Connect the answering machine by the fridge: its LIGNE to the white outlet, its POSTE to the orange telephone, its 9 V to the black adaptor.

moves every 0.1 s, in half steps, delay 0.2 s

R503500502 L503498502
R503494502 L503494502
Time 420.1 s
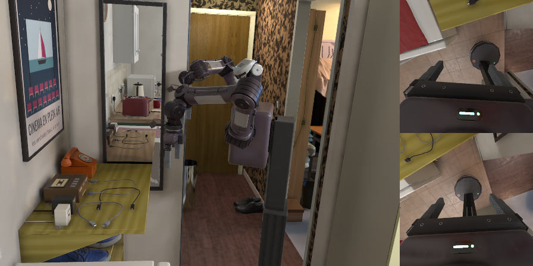C516 R486602672500600500525500597110e535535729 L478625582500600500525500597110e544545544

R503484502e498486496 L503484502e496484502
R503470502e496470500 L503470502e496468500
R503458502e498460499 L504456500e496458500
R503450502e501456494 L504448500e498454503
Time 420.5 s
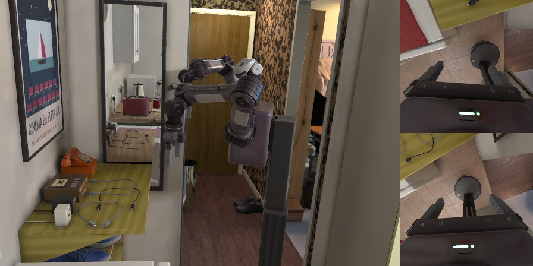C516 R486598672500600500525500597110e536532729 L478621582500600500525500597110e544541544

R504450500e501456494 L503448502e498454503
R503454502e500458496 L503454502e496456502
R503458502e497460498 L502458501e495458501
R503458502e497460498 L502458501e495458501
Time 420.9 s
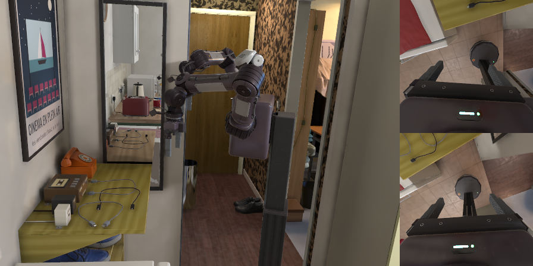C516 R486588672500600500525500597110e536522728 L478611582500600500525500597110e544531544

R503458502e499460497 L503456502e496458502
R503462502e498462499 L503460502e496460502
R503462502e497462498 L503462502e495460501
R503460502e497460498 L503462502e495460501
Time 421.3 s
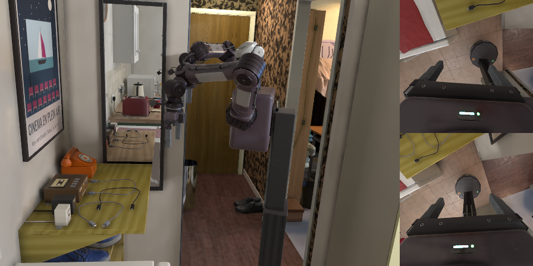C516 R486579672500600500525500597110e536513728 L478601582500600500525499597110e544522545

R503466502e495462501 L503466502e494462499
R503478502e492472505 L503478502e490470497
L503490502
hold
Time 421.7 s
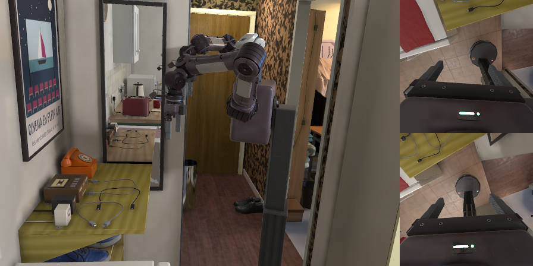C516 R486572672500600500524500597110e536506728 L478595582500600500525500597110e544516544

hold
hold
hold
B500501501
B503503508
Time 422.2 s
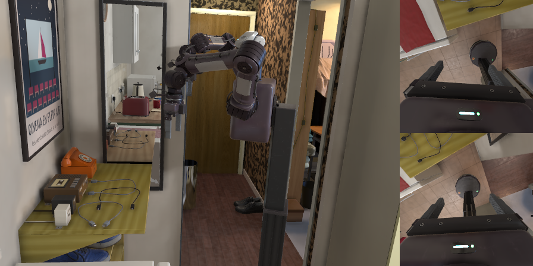C516 R486572672500600500525500597110e535505729 L478595582501600500525499597110e544514544

B507508519
B511514531
B515520542
B518524552
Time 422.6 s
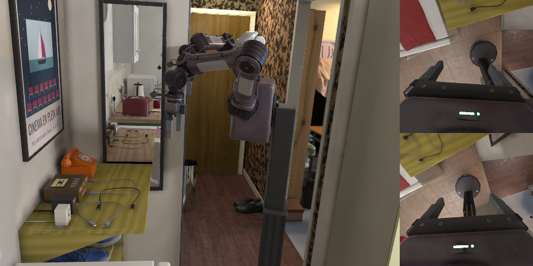C516 R483571667500600500521500598110e527505724 L479594577500600500521500598110e546514540

B521528561
B523531567
B524533571
B524534574
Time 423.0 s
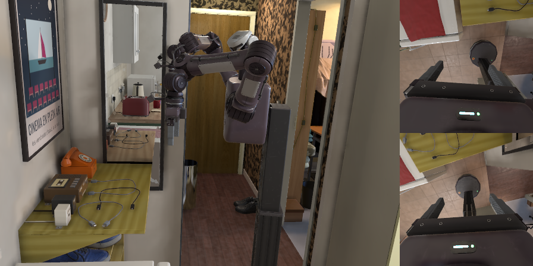C516 R471572645500600500506500600110e510505710 L480594555501600500507500600110e552514530

B524534575
B524534574
B523533571
B522530566
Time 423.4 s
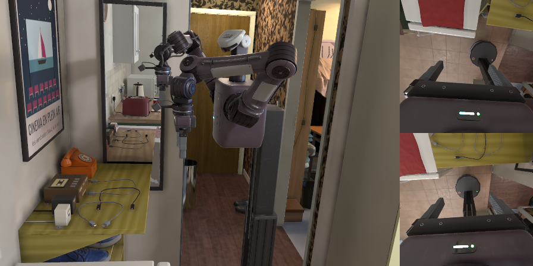C516 R461572604500600500481500598110e479505673 L492595519500600501481499598110e570514511

B520527559
B518523551
B514519542
B510513531
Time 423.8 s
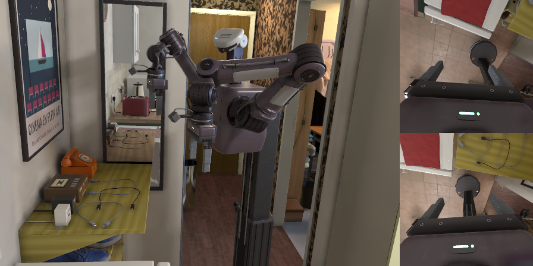C516 R460572570500600500462500592110e465505644 L508595493500600501462499593110e585514502

B507508519
hold
hold
hold
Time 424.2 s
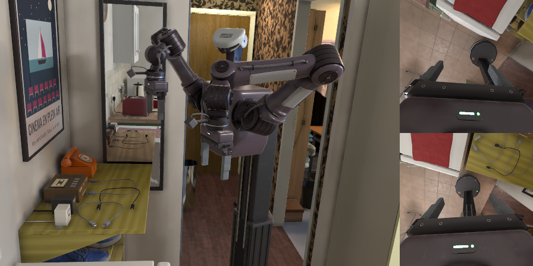C516 R462571557500600500454500589110e461505634 L516595485500600501455499589110e590514500

hold
hold
hold
hold
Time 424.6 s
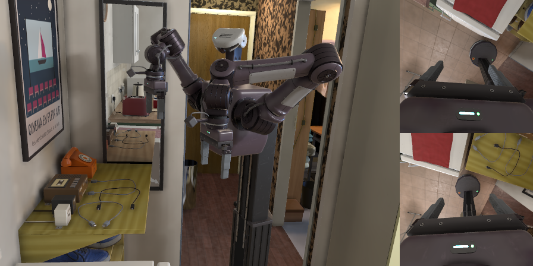C516 R461571559500600500455500589110e461505634 L515594486500600500455500589110e589514500

hold
hold
hold
R501500505
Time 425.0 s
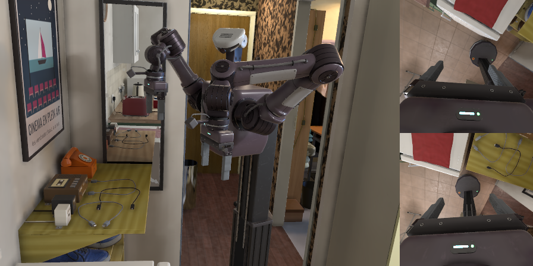C516 R462572557500600500454500589110e461505633 L515595484500600501455499589110e589514500

R500502500498498499500
R495508497497494498500
R488512493494492499500e478518498
R482518491492488498500e468526499
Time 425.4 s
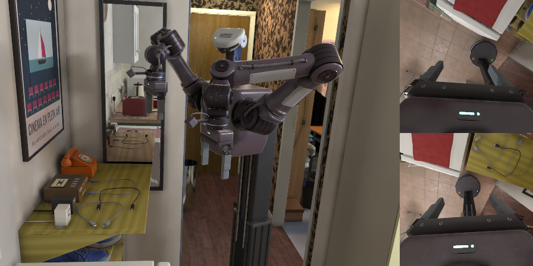C516 R461572558500600500454500589110e461505634 L515594485500600501455500589110e589514500

R476524490490486497500e461532502
R471530490488484497500e455540505
R466534487485484498500e450548510
R463540485482484499500e449556511
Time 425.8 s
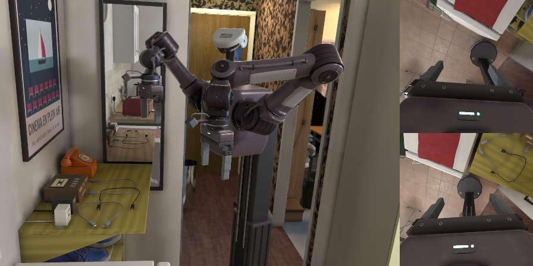C516 R457576555503600495447506584110e454510634 L515594485500600501455499589110e589514500

R459546482480484498500e447566515
R454552484479484499500e448574517
R449558488478486501500e452580522
R444564492479490504500e456586530
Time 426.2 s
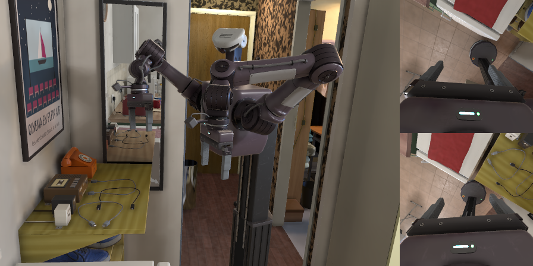C516 R447587550507598481435519574110e440527639 L515594485500600501455499589110e590514500

R440568499480494507500e463590531
R438574507481498508500e470592538 L502498504
R435580515483500509500e479592543
R433584525488502512500e487590546
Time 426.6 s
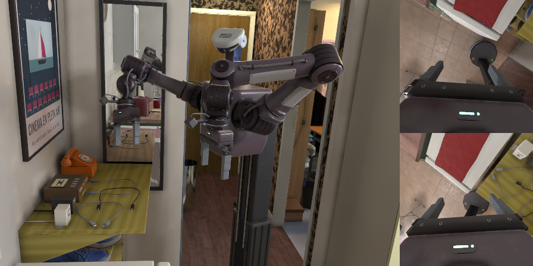C516 R436599548506595468430527566110e433541644 L515594485500600501455499589110e590514500

R435586538492506514500e496588542
R439588547496508514500e503582546 Le493498496
R443588557500508516500e510574546
R448586564502510515500e514562546
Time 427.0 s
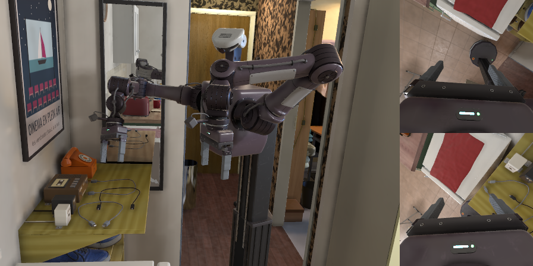C516 R419621554497591459429527565110e430566656 L515594485500600501455499589110e590514500

R453580570505510515500e518556544
R461574572510508515500e520552540
R468568572511508513500e521540536
R475560569512506512500e520532533
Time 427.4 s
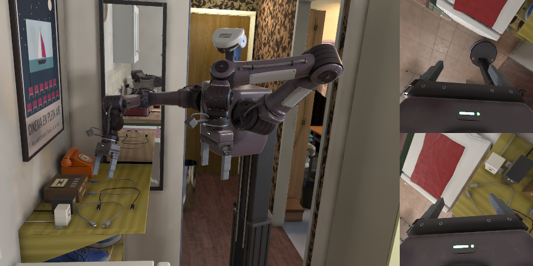C516 R407640568484591462431517571110e434579667 L515594485500600501455500589110e590514500

R481550563511506509500e519528527
R486540555509506508500e515518518
R490528543509504508500e511512513
R494518529507502504500e507510509
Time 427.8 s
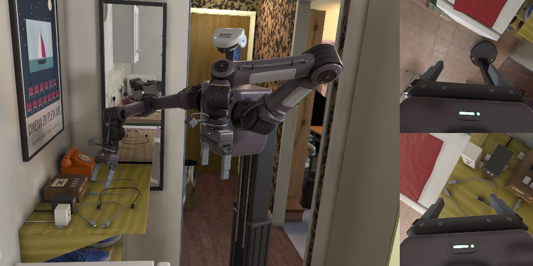C516 R402652581476592470433506574110e438584673 L515594485500600501455500589110e590514500

R500510516
R500502507502500501500
hold
hold
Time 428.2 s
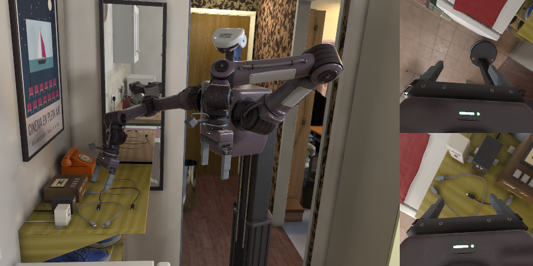C516 R400657588472593475435500576110e440586676 L515594485500600501455500589110e590514500

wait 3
R503498502
hold
R503498502
hold
hold
R502502497502494501460
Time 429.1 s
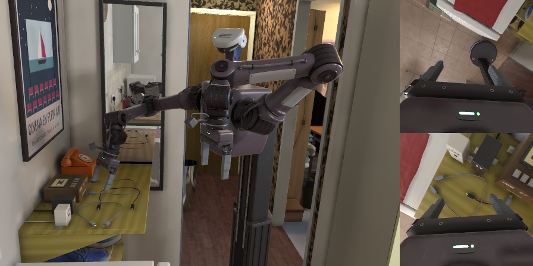C516 R400657588472593476435500576110e440586676 L515594485500600501455500589110e590514500

R502504492503486502460
R502508485505474503460
R501512475508462507500
R502514466511450509460
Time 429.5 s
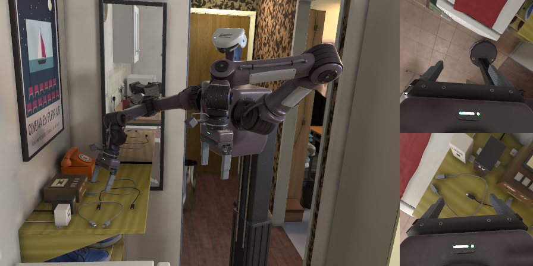C516 R400657586473593475429498570108e439586675 L515594485500600501455500589110e590514500

R503518460514442508460
R502520457514438508461
R502520457512436507500
R503520460511434504500
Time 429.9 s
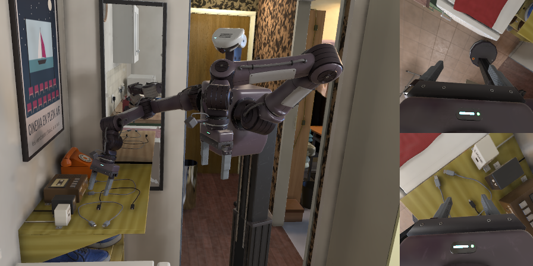C516 R401662578477594474408488536070e437587669 L515594485500600501455500589110e590514500

R503518460512434503500e482490440
R503518460512434500500
R503518460509436496500
R505518461510436492500
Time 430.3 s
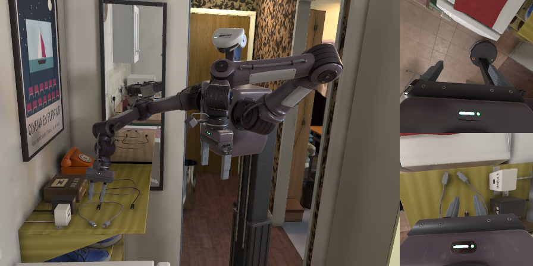C516 R401666568488596474402484485033e433587657 L515594485500600500455500589110e590514500

R502518462510438487500
R502516469510446487500
R503510476508456491500
R502506485504470493500
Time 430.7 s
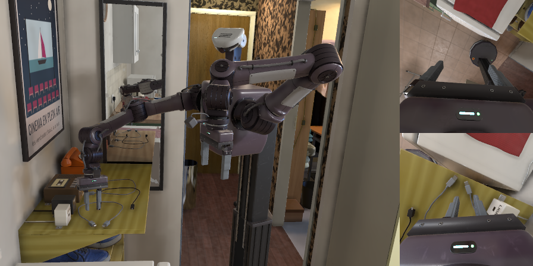C516 R401671559508598480420494441033e431584638 L515594485500600500455500589110e590514500

R504502493502482497500e510488448
R502500501e503488472
R500498504500498500500e503492483
hold
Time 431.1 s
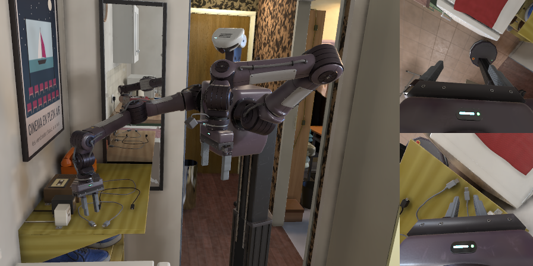C516 R401672556516598486433500425033e434581622 L515595485500600501455499589110e590515500

hold
hold
hold
hold
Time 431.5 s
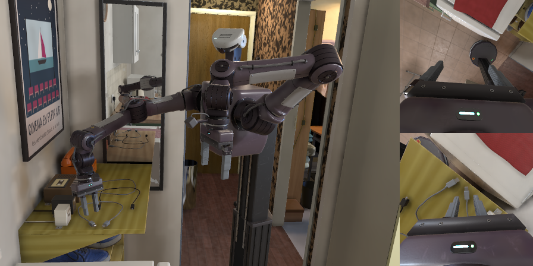C516 R401672556516598486434500425033e434581621 L515594485500600501455500589110e590515500

hold
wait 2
R504500505
R503500507
hold
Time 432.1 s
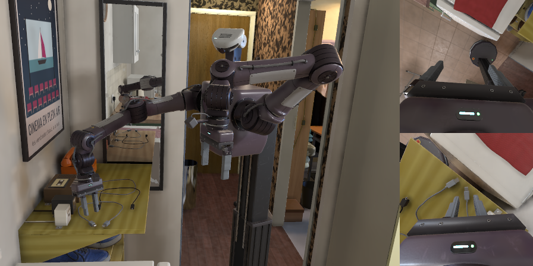C516 R401672556516598486433500425033e434581621 L515594485500600501455500589110e590515500

hold
hold
R502514504
R501532503
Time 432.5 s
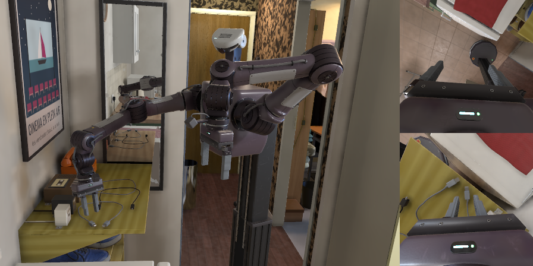C516 R401673556516598486433500425033e433581622 L515595485500600501455499589110e590515500

R500542504500502500500
R500540504
R501530505
R502518504499500502500
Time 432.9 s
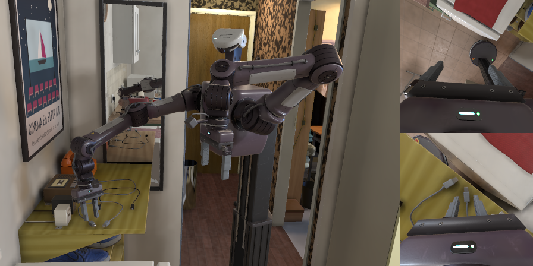C516 R401681556516598486433500426033e436585617 L515595485500600501455499589110e590515500

R502508504
hold
R504498505
hold
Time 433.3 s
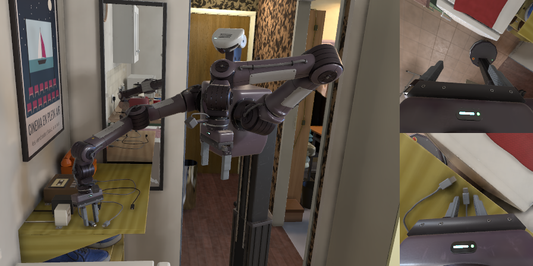C516 R401684556515598486433500426033e437587617 L515594485500600501455500589110e590515500

hold
R502498504500500500466
hold
hold
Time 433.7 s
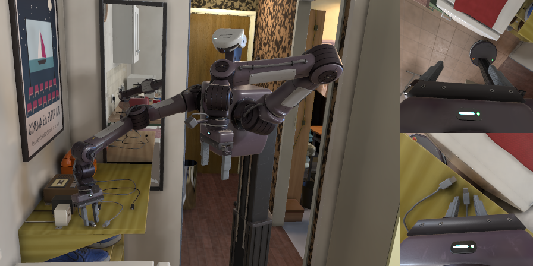C516 R401684556515598486433500426033e437587617 L515595485500600501455499589110e590515500

hold
hold
hold
hold
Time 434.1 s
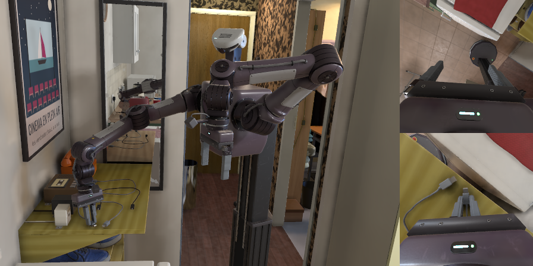C516 R401684556515598486433500426014e437587617 L515595485500600501455500589110e590515500

hold
R504490505
R503482507500502500500
R500474512500508500500
R499470518501518503500
R495474532500534504500
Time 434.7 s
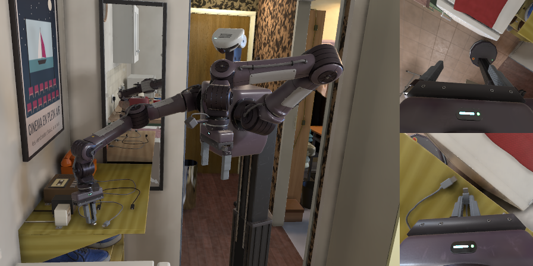C516 R401682556515598486432500427014e436586618 L515595485500600501455499589110e590515500

R490484543500548504500
R487492553500558507500
R485496556500564507500
R485498556500566507500
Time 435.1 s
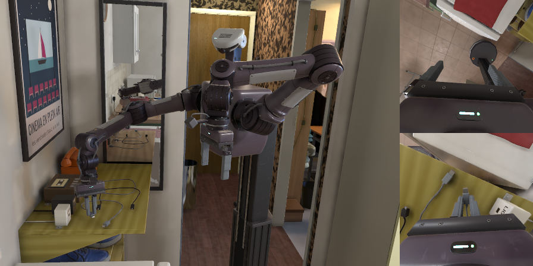C516 R398677563507598483413497450014e432585632 L515594485500600501455499589110e590515500

R483500555501566505500
R484500554501566503500e504504540
R485500556500566500500
R485498556501566498500
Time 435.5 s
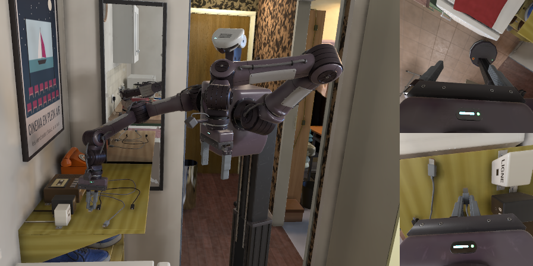C516 R394677577492598484400493505014e433588651 L515594485500600501455500589110e590515500

R485498556500566496500
R485498556499566497500
R485500556498566499500
R485500556496566500500
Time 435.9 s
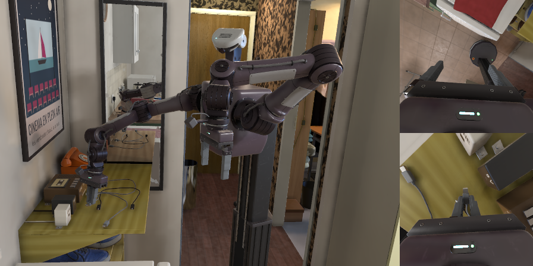C516 R390677588488599489412494548014e434589657 L515594485500600501455499589110e590515500

R485498556495566501500
R485498556495566501500
R485498556495566501500e510498527
R486498550493558503500
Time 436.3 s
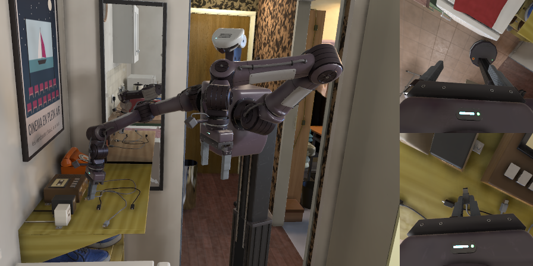C516 R386677600483598494447496585014e436590664 L515594485500600501455500589110e590515500

R490498540496548502500
R496498526497532501500
R499498513499516502500
R501500505
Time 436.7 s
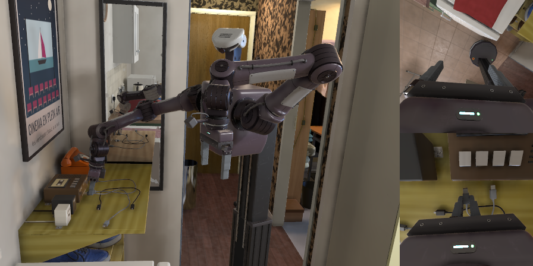C516 R383677610480598498487500599014e439591671 L515594485500600501455500589110e590514500

hold
R502498501500500500500
hold
hold
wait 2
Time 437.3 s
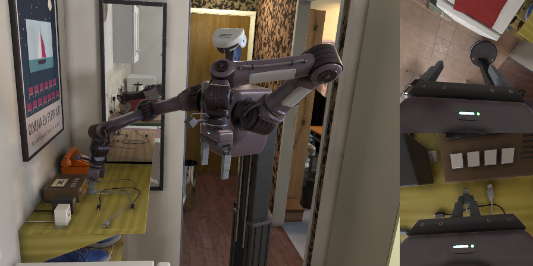C516 R383677611479598498490500599014e439591671 L515594485500600501455500589110e590514500

hold
R502498497
hold
hold
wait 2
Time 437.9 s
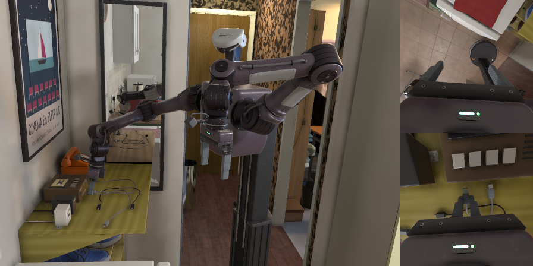C516 R383677610479598498490500599014e439591670 L515594485500600501455500589110e590514500

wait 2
R497498501
R493498500
R488498500
R486500501
R486498501
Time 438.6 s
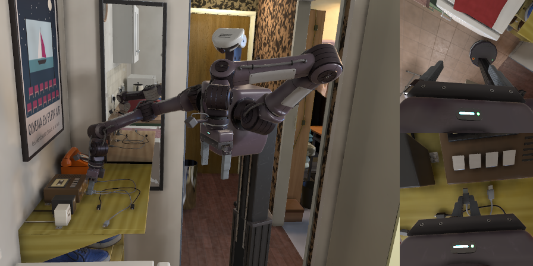C516 R382677610479598498490500599014e438591670 L515594485500600501455500589110e590514500

R487498502
R487498499499500502500
R484498500498500503500
R482496499
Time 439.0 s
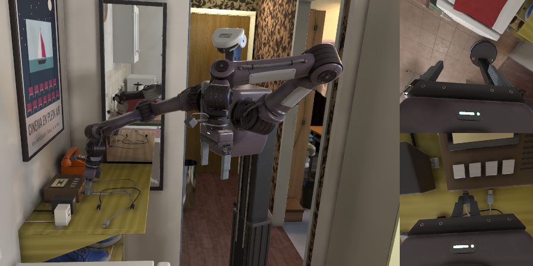C516 R378677610479598498490500599014e438591668 L515594485500600501455500589110e590514500

R479496499500502504500
R479496499499502506500
R478496498
hold
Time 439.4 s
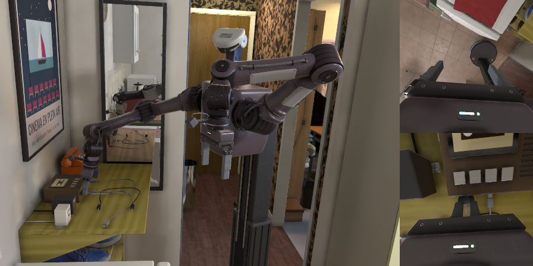C516 R376677610479598498490500599014e437591666 L515594485500600501455500589110e590514500

hold
hold
R490498501500500504520
R499498502499500502500
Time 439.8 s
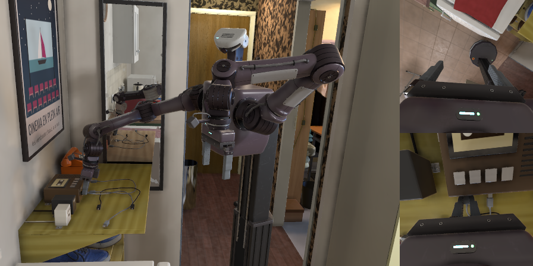C516 R376677610479598498490500599014e437591665 L516594485500600501455499589110e589514500

R502498501
R502498501499500502500
hold
hold
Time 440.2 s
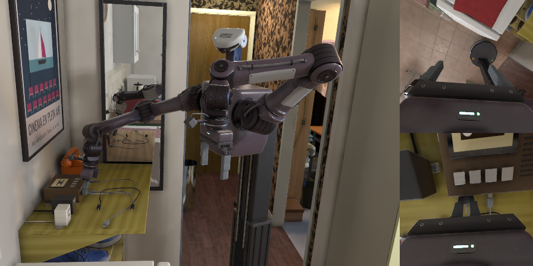C516 R376677610480598498490500600016e437591666 L515595485500600501455500589110e589514500

hold
hold
hold
hold
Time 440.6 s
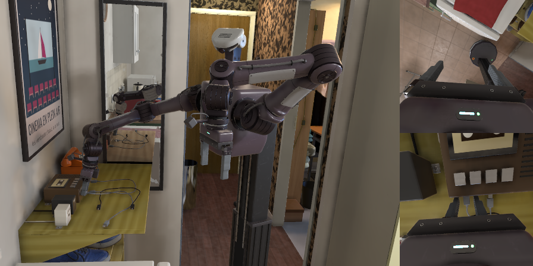C516 R376677610479598498490500600034e437591666 L515594485500600501455500589110e590514500

hold
R504494500
R507486500499500502500
R511472502499500506500
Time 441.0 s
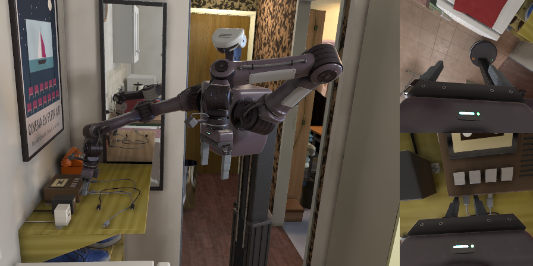C516 R376677610479598498490500600034e437591667 L515594485500600501455500589110e590514500

R518462501499498506500
R526458492498490508500
R531458479498482508500
R542468462500470507500e499486509
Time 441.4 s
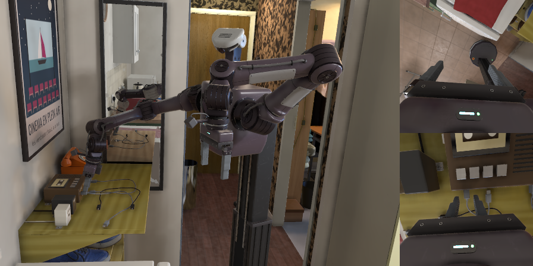C516 R379671609475597496488501599034e438589670 L515594485500600501455500589110e590514500

R548478443500458507500
R553490427501448505500
R558498416502438504500
R561502410504434505500
